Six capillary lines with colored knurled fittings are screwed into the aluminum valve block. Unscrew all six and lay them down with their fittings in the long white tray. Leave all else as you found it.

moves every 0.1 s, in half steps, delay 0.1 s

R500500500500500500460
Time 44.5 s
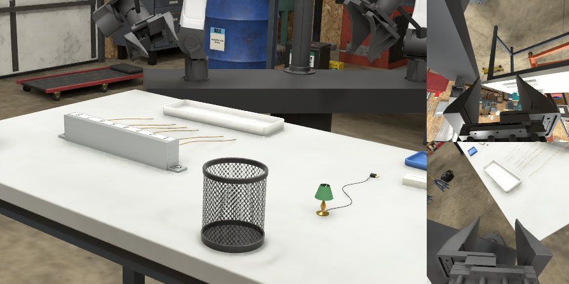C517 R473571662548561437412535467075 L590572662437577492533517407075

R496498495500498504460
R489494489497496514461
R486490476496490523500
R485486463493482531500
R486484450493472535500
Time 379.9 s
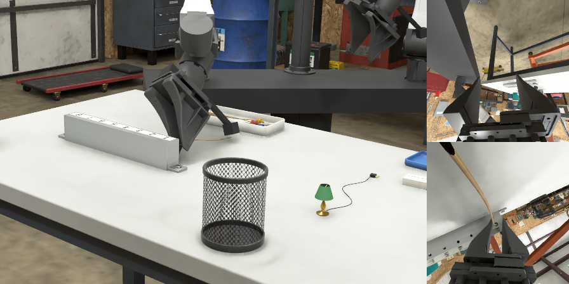C517 R490588535476542412567441454020 L590572662437577492533517407075

R496498500460498449500
R500516500471498460500
R501492493484498483500
R502476488499500507480
R496500495524504533500
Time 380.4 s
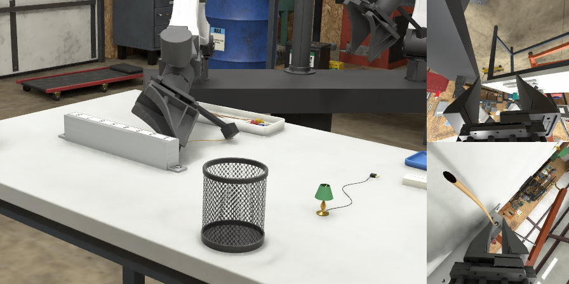C517 R490587534485530406552422467008 L590572662437577492533517407075

R496518495541504554500
R495514493551504568500
R495508493551504568500
R494508496541504554500
R495506498525502535512
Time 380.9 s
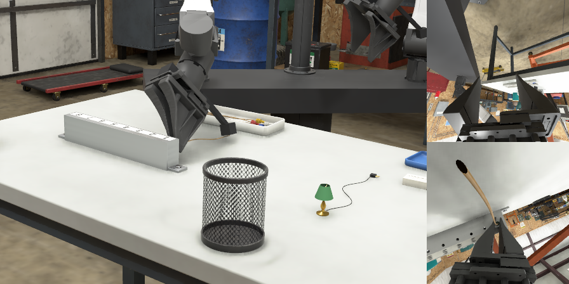C517 R489589534466549420575463445008 L590572662437577492533517407075

R497492499507500512500
R500476500491500495500
R503474501482498483500
R502476504477498475500
R499474503472498468500
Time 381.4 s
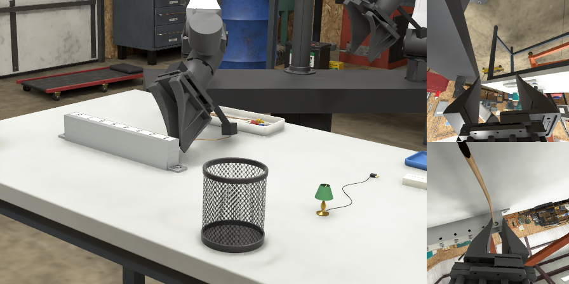C517 R489589535468548419575461447020 L590572662437577492533517407075

R496470500465498460500
R495466498456498451500
R495472498452496446500
R498496501460498449500
R500514504471498460500
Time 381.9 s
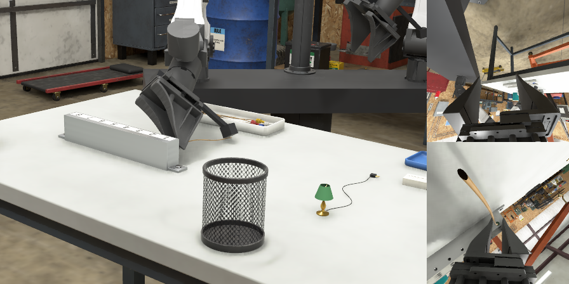C517 R489589535483535408557427462020 L590572662437577492533517407075

R503490497486500486500
R503472490504500516480
R494492491535504549500
R495510493557506572500
R496508495559506577500
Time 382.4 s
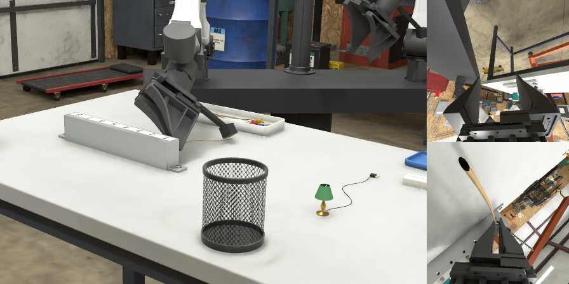C517 R490588534477541412566439455008 L590572662437577492533517407075

R498502496548504565500
R499506498530502542500
R502512499516502519500
R504512500507500508500
hold
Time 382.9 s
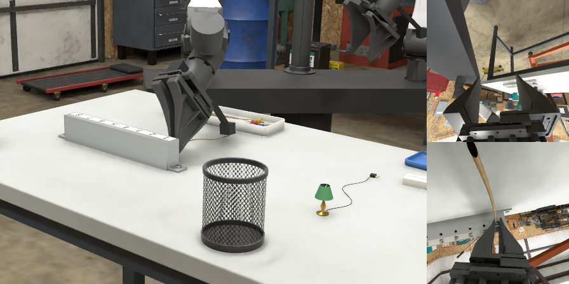C517 R489589534462551422577471444008 L590572662437577492533517407075

hold
hold
hold
hold
hold
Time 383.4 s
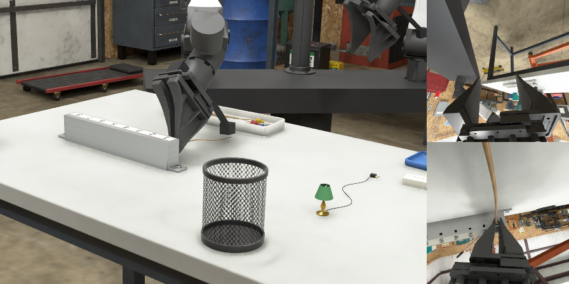C517 R489589534462551422577471444008 L590572662437577492533517407075

hold
hold
hold
hold
hold
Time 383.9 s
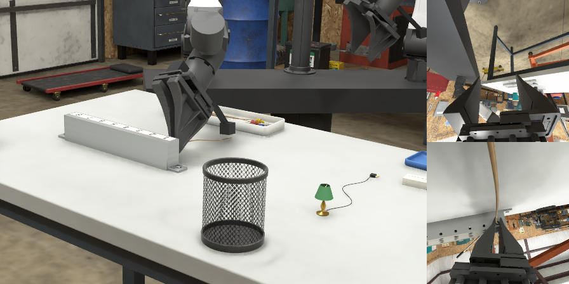C517 R489589534462551422577471444008 L590572662437577492533517407075

R503494501494500496512
R502478499487500488500
R506476504481498480500
R505476507479498474500
R498470505472498468500
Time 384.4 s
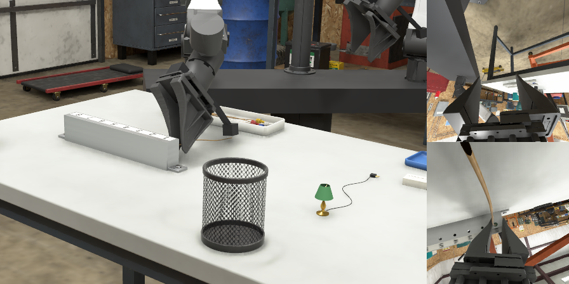C517 R490589535468549419575461446020 L590572662437577492533517407075

R492464501465498460500
R491464499454498452500
R494470500452498446500
R497496503460498449500
R500516504471498460500
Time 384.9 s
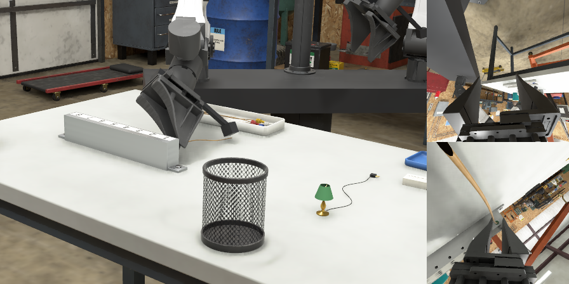C517 R489588535483534408556427462020 L590572662437577492533517407075

R500492496484498483500
R502472488499500509480
R498494490522502534500
R497514493541504554500
R496512491550506566500
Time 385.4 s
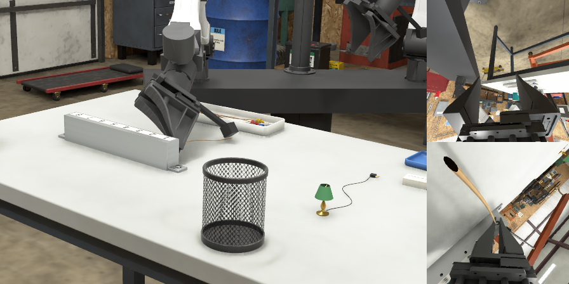C517 R490588535480538410562433458007 L590572662437577492533517407075

R496506491549506569500
R497506493539504553500
R496504495525502535512
R498488494505500511500
R499472498491500493500
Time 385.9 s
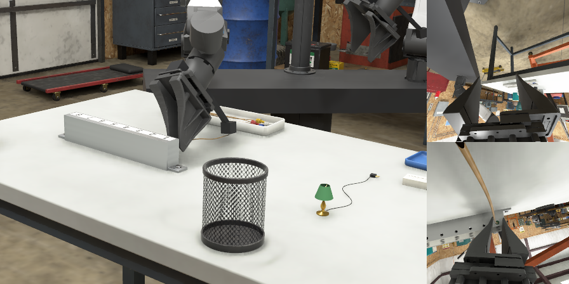C517 R489588535463550422577470444019 L590572662437577492533517407075

R504472498482498482500
R502476506477498475500
R498476505472498468500
R494472502465498460500
R493468499456498451500
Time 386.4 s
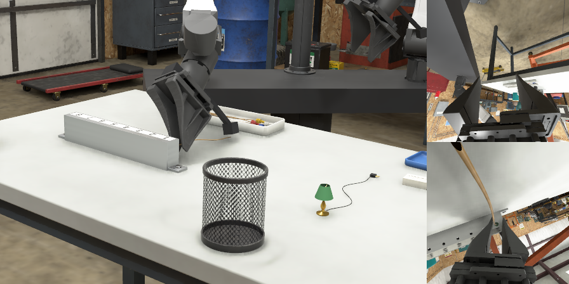C517 R490588535473545415570449450019 L590572662437577492533517407075

R495472498452498446500
R495498504460498449500
R497516508471498460500
R498492501482498483500
R499474492497500508480
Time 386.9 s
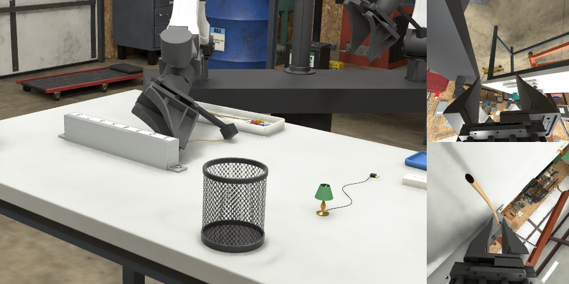C517 R490588535486529405551420468019 L590572662437577492533517407075

R496496495522504534500
R496518495543506554500
R495516493556506568500
R494510491554506569500
R495510493541504554500
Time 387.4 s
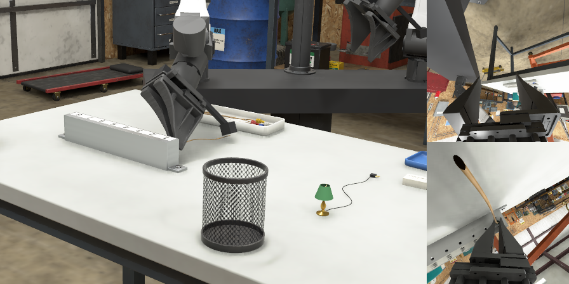C517 R490588535471547417573454449007 L590572662437577492533517407075

R496508495525504535512
R498492496506502510500
R501478497491500493500
R504476500482498482500
R504478505477498475500
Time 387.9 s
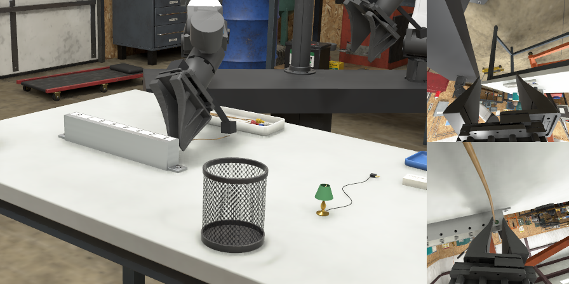C517 R489588534465549420576465446019 L590572662437577492533517407075

R500474504472498468500
R496468500465498460500
R495464498456498451500
R495470498452498446500
R497496499460498449500
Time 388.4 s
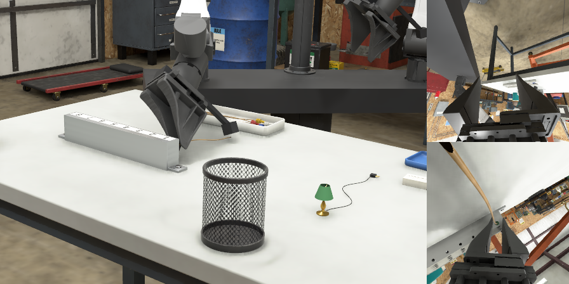C517 R489587535480538410562433458019 L590572662437577492533517407075

R500512500471498460500
R501490493486498486500
R499474487504500516480
R492496490533504549500
R494508491555506573500
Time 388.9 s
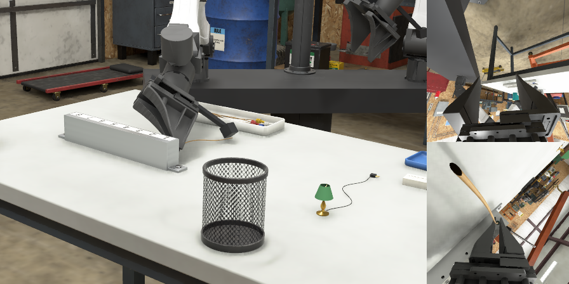C517 R490588535482536408559429461008 L590572662437577492533517407075

R494506491557506576500
R494502491545504564500
R496506495527502541500
R501510497515502520500
R503510497
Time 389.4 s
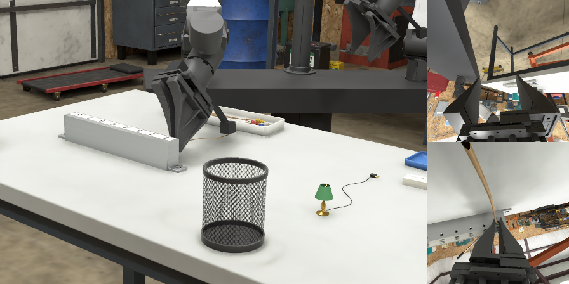C517 R489589535462551423577471444008 L590572662437577492533517407075

R501510497
hold
hold
hold
hold
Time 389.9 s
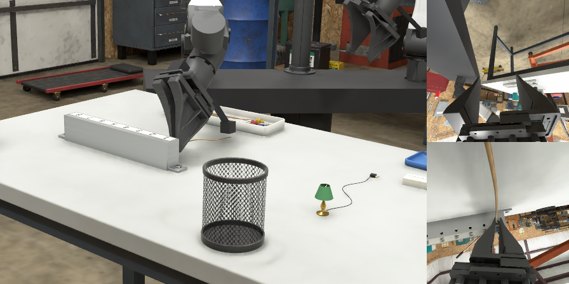C517 R489589535462551423578472444008 L590572662437577492533517407075

hold
hold
hold
hold
hold
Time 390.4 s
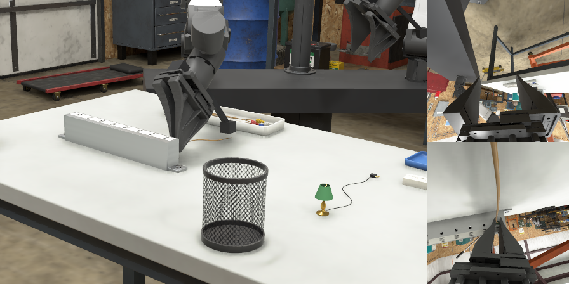C517 R489589535462551423578472444008 L590572662437577492533517407075

hold
R499494498494500496512
R500480500485500489500
R505478502478498479500
R502476506476498473500
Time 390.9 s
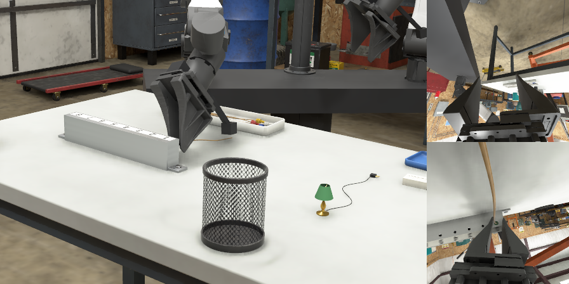C517 R490589535465550420576465445020 L590572662437577492533517407075

R496470502469498467500
R492462497463500461500
R492462497454498452500
R495468498452498446500
R497494503460496449500
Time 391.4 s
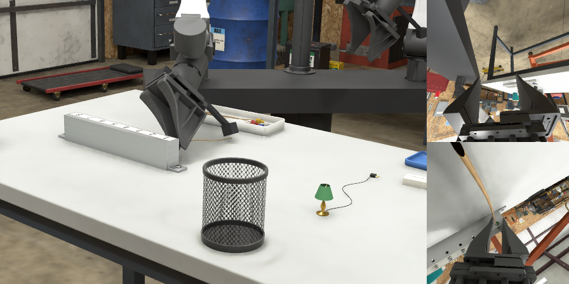C517 R489587535480537409562433459020 L590572662437577492533517407075

R499512507473498459500
R499488498484500483500
R500468489497502508480
R496490491522504534500
R496510491541504554500
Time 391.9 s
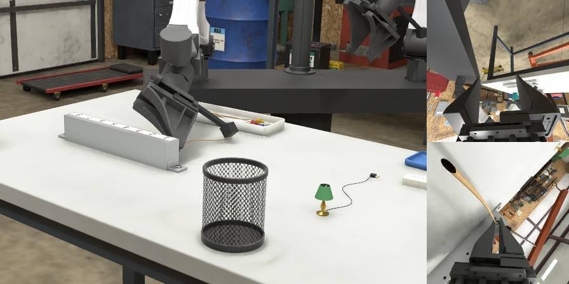C517 R490587535484533407556425464008 L590572662437577492533517407075

R496508491550506566500
R496504491549504567500
R496506495539504553500
R497504497524502533512
R499490498505502511500
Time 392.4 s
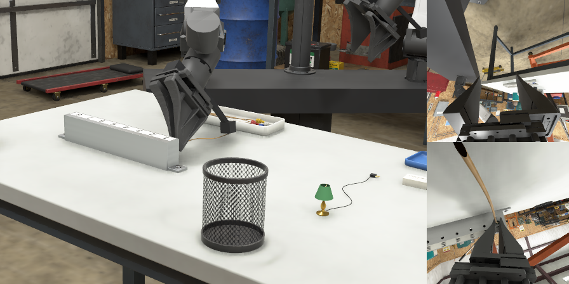C517 R489589535464550422577469444012 L590572662437577492533517407075

R501476497491500493500
R504476500482498483500
R504478505477498475500
R500476504472498468500
R496470500465498460500
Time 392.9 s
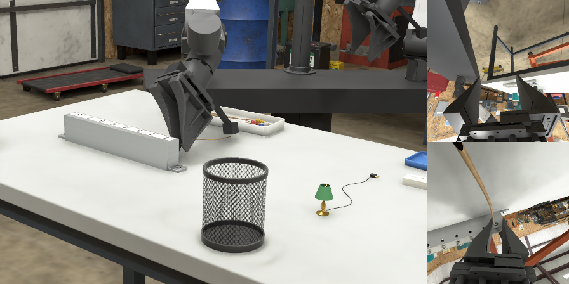C517 R490589535470547417573456448020 L590572662437577492533517407075

R494468496457498453500
R495474498452498446500
R496498502460498449500
R495516504471498460500
R497490497484498483500
